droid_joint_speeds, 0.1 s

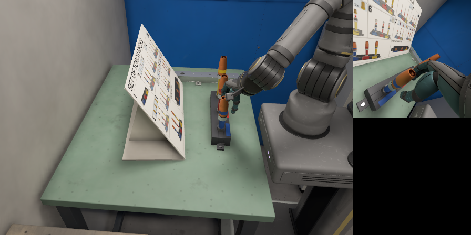R joints -53 -16 -20 147 -49 71 131, 298 8 134, 3 -9 -100, 34 -94 9, 40, tips 13 13 104, 20 66 105, 5 66 105. Torso joints 569. Base. Camera 399 670 627, 7 -76 -64, -100 -9 0

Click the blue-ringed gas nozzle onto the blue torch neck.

[0.03, -0.31, 0.09, -0.20, 0.08, 0.41, -0.31, 0.50, 0.000, 0.000, 0.000, 0.000, 0.000, 0.000, 0.000, 0.000, 0.000, 0.000, 0.000, 0.000, 0.00]
